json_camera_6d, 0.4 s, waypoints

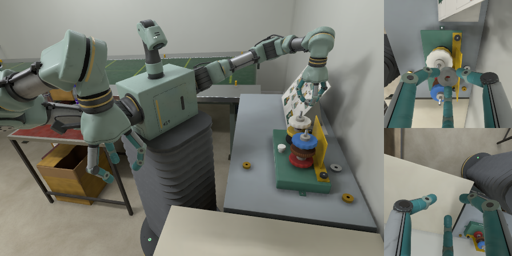R -159 85 512, 9 83 54, 45 -52 73, 52, tips 0 -34 146, 30 17 146, -29 17 146. L 487 -113 956, 11 83 54, 95 -24 19, 36, tips 0 27 145, 22 -13 146, -22 -13 145. Base. Camera 736, -10 -84 -54
{"right": {"position": [-0.159, 0.085, 0.512], "rotation": [-0.888, -0.175, 0.425, 0.449, -0.522, 0.725], "gripper": 0.052, "thumb": [0.000, -0.034, 0.146], "index": [0.030, 0.017, 0.146], "middle": [-0.029, 0.017, 0.146]}, "left": {"position": [0.487, -0.113, 0.956], "rotation": [-0.286, -0.495, 0.821, 0.952, -0.242, 0.186], "gripper": 0.036, "thumb": [0.000, 0.027, 0.145], "index": [0.022, -0.013, 0.146], "middle": [-0.022, -0.013, 0.145]}, "base": [0.000, 0.000, 0.000]}

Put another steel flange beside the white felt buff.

{"right": {"position": [-0.158, 0.085, 0.511], "rotation": [-0.888, -0.175, 0.425, 0.449, -0.522, 0.725], "gripper": 0.051, "thumb": [0.000, -0.033, 0.147], "index": [0.029, 0.016, 0.146], "middle": [-0.029, 0.017, 0.146]}, "left": {"position": [0.462, -0.103, 0.966], "rotation": [-0.286, -0.500, 0.818, 0.953, -0.233, 0.191], "gripper": 0.021, "thumb": [0.000, 0.021, 0.143], "index": [0.015, -0.007, 0.143], "middle": [-0.016, -0.009, 0.142]}, "base": [0.000, 0.000, 0.000]}
